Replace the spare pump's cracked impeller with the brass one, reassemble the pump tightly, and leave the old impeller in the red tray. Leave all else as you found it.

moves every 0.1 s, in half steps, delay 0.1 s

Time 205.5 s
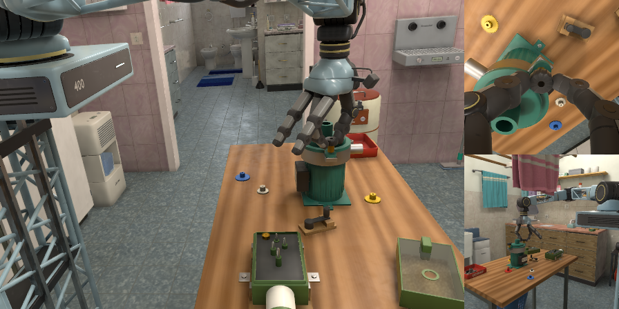C523 R550572439500600500412500452022t500476676i530627655m500521679r470626655e498482338

R500500500500580500500e501502502
R500502500500580500500e501504502
R500500500500580500500
R500500500500580500500e499498498
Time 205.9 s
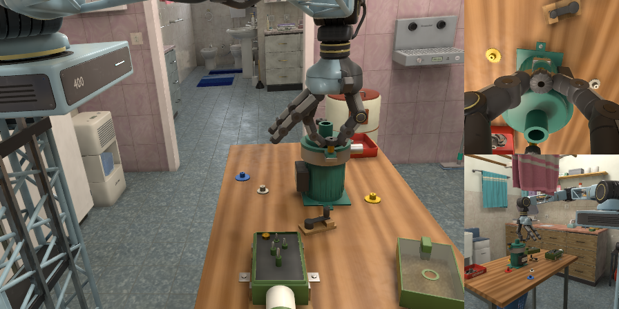C523 R550572439500600500402500517022t500476676i530627655m500521679r470626655e498481338

R500500500500580500500e500508500
R502500499500580500500
R502502499500580500500e500498500
R500500500499580498500e500500500
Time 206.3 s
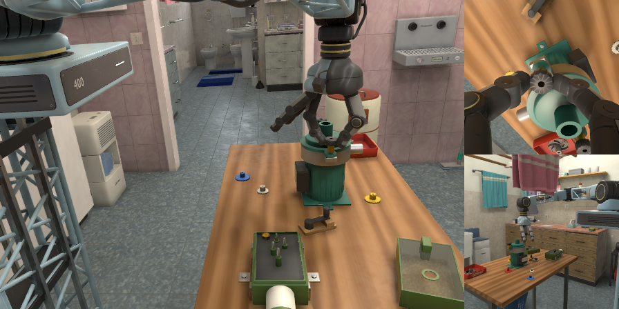C523 R550572439500600500424500565022t500476676i530627655m500521679r470626655e498482338

R502500499500580500500e499500498
R500500497500580500500e499502498
R500500497500580500500
R499502498500580500500e499498498
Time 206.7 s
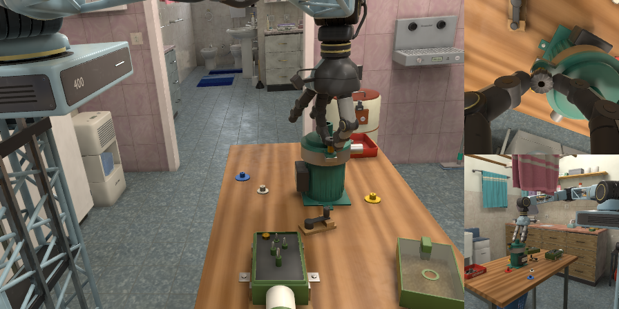C523 R550572439500600500474500596022t500476676i530627655m500521679r470626655e498482338

R499500498500580500500e499502498
R500500497500580500500e499504498
R499502498500580500500e499500498
R499500498500580500500e499500498
